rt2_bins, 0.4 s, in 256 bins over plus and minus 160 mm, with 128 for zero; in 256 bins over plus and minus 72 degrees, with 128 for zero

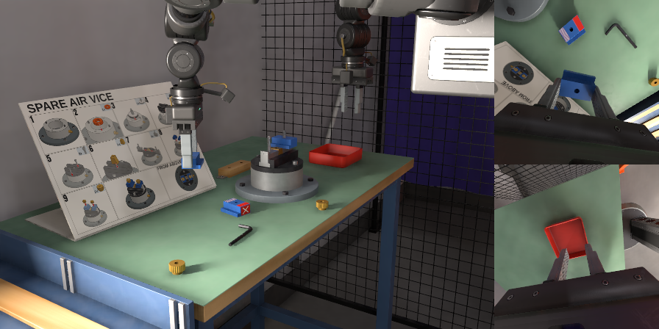R 438 -342 161, 0 0 -100, -99 12 0, 32. L 568 258 136, 0 0 -100, -48 88 0, 55. Base. Camera -113 1111 427, 51 -81 -27, -85 -53 -2

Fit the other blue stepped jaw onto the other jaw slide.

0 128 128 128 128 128 128 181 109 61 144 128 127 164 160 128 128 128
